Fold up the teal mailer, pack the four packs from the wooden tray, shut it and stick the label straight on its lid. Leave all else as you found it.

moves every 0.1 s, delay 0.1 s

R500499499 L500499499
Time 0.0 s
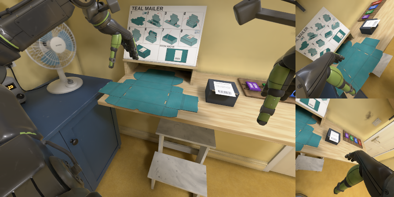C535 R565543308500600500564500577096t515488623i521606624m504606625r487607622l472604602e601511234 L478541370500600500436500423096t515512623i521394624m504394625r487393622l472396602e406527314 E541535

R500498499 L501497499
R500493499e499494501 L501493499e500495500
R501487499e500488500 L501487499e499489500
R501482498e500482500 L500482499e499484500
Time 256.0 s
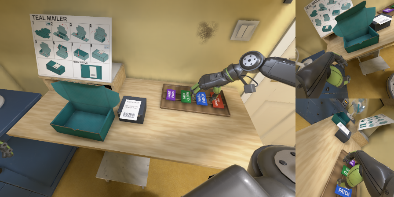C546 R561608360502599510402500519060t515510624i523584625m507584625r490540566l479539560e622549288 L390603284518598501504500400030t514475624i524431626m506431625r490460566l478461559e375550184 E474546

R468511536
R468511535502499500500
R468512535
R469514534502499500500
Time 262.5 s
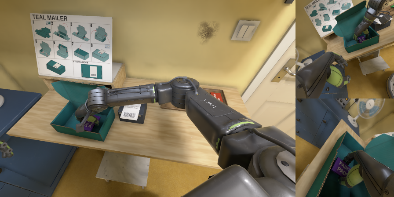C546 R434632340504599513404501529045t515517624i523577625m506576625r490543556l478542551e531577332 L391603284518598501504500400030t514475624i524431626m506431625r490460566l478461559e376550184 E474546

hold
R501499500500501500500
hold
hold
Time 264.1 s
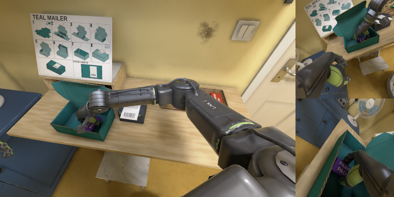C546 R434633340504599513404500530044t515517624i523576625m506576625r490543556l478542551e531578332 L391603284518598501504500400030t514475624i524431626m506431625r490460566l478461559e376550184 E474546

Rt500509499i500497500m500495499
Rt500501500i500500501m500500501
Rt500498500i500502500m500502500
Rt500497500i500505500m500504500
Rt501494500i500509500m500508499r500499502l500499501
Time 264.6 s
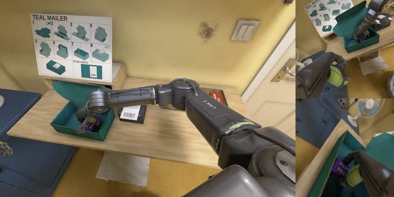C546 R434633340504599513404500530047t514514624i523576625m506577626r490543556l478542551e531578332 L391603284518598501504500400030t514475624i524431626m506431625r490460566l478461559e376550184 E474546

Rt501494500i501511500m500506500r500500504l500500503
Rt500497500i501511500r500498506l500499503
Ri501509500r500499503l501497504
Ri501507500r500497504l501498504
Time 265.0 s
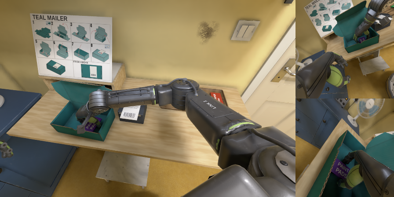C546 R434633340504599513404500529061t515509624i523584625m506584625r490542560l478541554e531578332 L391603284518598501504500400030t514475624i524431626m506431625r490460566l478461559e376550184 E474546

Rr500498503l501499504
Ri501503500r500499503
hold
Ri501501501r500501501l500500501
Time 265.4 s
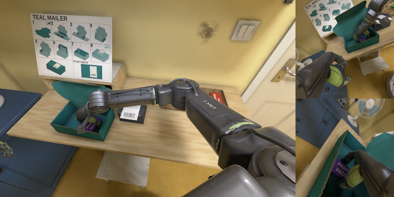C546 R434633340504599513404500529062t515509624i524588625m506584625r490539565l479539559e531578332 L391603284518598501504500400030t514475624i524431626m506431625r490460566l478461559e376550184 E474546

R502489499t500499500i500502501m500501500r500501501
R502468499i500502500
R502453496i500497500
R504450491i500496500e501472507
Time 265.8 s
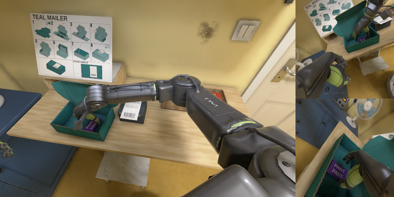C546 R434624339504599513404500530064t515508624i524590626m506585625r490540566l478539559e532575333 L391603284518598501504500400030t514475624i524431626m506431625r490460566l478461559e376550184 E474546

R516459488
R534473487
R546484487
R551490487
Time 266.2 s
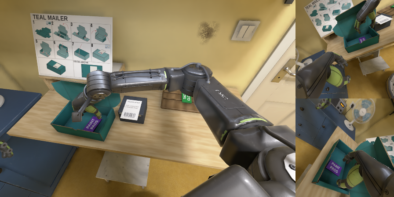C546 R444609334504599513404500530063t515508624i524586626m506585625r490540566l478539559e538566337 L391603284518598501504500400030t514475624i524431626m506431625r490460566l478461559e376550184 E474546

R552494488
R552496490500499499500
R552496492
R553497495e553493489
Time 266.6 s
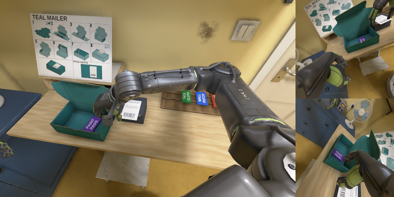C546 R466606330504599514404500529063t515508624i524586626m506585625r490540566l478539559e558565337 L391603284518598501504500400030t514475624i524431626m506431625r490460566l478461559e376550184 E474546

R553497499e554492484
R553497503499499500500e556493478
R552499508e556491473
R551500512500499500500
